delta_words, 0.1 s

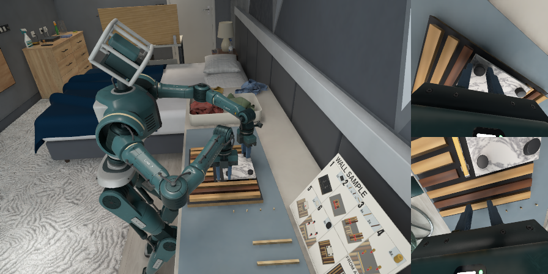R 39 736 864, 0 100 0, 100 0 1, 33. L 160 779 1081, 0 100 0, 37 0 -93, 32. Base. Camera 858, -3 53 85, 100 5 0

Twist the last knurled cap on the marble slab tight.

R right 0 L ccw 31 B500500500
